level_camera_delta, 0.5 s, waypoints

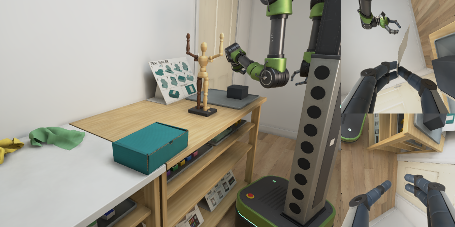R 892 333 1662, -60 74 30, -66 -67 34, 27, tips 0 -23 145, 12 22 147, -12 22 146. L 514 218 1547, 78 24 58, -35 93 9, 0, tips 0 6 144, 12 -7 146, -12 -6 145. Base. Camera 436, 0 32 95, 100 1 0

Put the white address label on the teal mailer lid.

R500500500t500500500i500500500m500501500 L549542420496468518500t500487493i500511495m500511494 B500500500
